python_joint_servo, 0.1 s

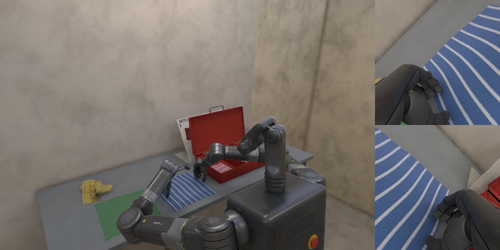R joints 89 35 -81 93 54 -72 55, 610 -125 27, 0 0 -100, 99 11 0, 34, tips 15 23 124, 21 72 125, 4 72 125, -13 72 122, -28 74 109. L joints 78 29 -66 94 45 -82 52, 601 102 25, -1 0 -100, -100 9 1, 34, tips 15 -22 124, 21 -71 125, 4 -72 125, -13 -71 121, -28 -74 110. Torso joints 205. Base. Camera -380 598 782, 79 -51 -34, -55 -84 -1
right.servo_j([1.554, 0.606, -1.408, 1.621, 0.934, -1.257, 0.953])
right.gripper.move(0.034)
right.move_thumb(0.015, 0.023, 0.124)
right.move_index(0.021, 0.072, 0.125)
right.move_middle(0.004, 0.072, 0.125)
right.move_ring(-0.013, 0.072, 0.122)
right.move_little(-0.028, 0.074, 0.109)
left.servo_j([1.368, 0.511, -1.150, 1.637, 0.780, -1.436, 0.900])
left.gripper.move(0.034)
left.move_thumb(0.015, -0.022, 0.124)
left.move_index(0.021, -0.071, 0.125)
left.move_middle(0.004, -0.072, 0.125)
left.move_ring(-0.013, -0.071, 0.121)
left.move_little(-0.028, -0.074, 0.110)
torso.move(0.205)
base.move(0.000, 0.000, 0.000)

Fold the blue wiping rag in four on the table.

right.servo_j([1.536, 0.607, -1.412, 1.623, 0.915, -1.242, 0.962])
right.move_thumb(0.015, 0.022, 0.124)
left.servo_j([1.351, 0.509, -1.155, 1.633, 0.763, -1.421, 0.905])
